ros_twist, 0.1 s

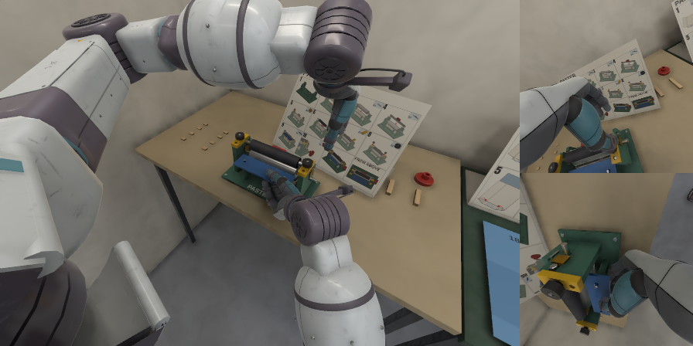R 523 350 889, 32 95 0, -3 1 -100, 19, tips 21 39 153, 33 78 155, 9 78 154. L 642 258 1038, 1 0 -100, -94 -35 -1, 54, tips 21 -18 154, 33 -92 155, 9 -91 155. Base. Head 47 45. Camera 206 60 1345, 48 51 -71, 73 -69 0

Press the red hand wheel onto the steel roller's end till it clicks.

right_twist: {linear: {x: -0.040, y: -0.142, z: 0.007}, angular: {x: 0.06, y: -0.06, z: 0.07}}
right_gripper: {position: 0.018}
right_thumb: {thumb_x: 0.000, thumb_y: 0.000, thumb_z: 0.000}
right_index: {index_x: 0.000, index_y: 0.000, index_z: 0.000}
right_middle: {middle_x: 0.000, middle_y: 0.000, middle_z: 0.000}
left_twist: {linear: {x: 0.142, y: -0.232, z: -0.004}, angular: {x: -0.02, y: 0.05, z: 0.20}}
left_gripper: {position: 0.039}
left_thumb: {thumb_x: 0.000, thumb_y: -0.034, thumb_z: 0.000}
left_index: {index_x: 0.000, index_y: -0.016, index_z: 0.000}
left_middle: {middle_x: 0.000, middle_y: 0.021, middle_z: 0.000}
cmd_vel: {linear: {x: 0.000, y: 0.000}, angular: {z: 0.00}}
head: {pan: 0.00, tilt: 0.00}
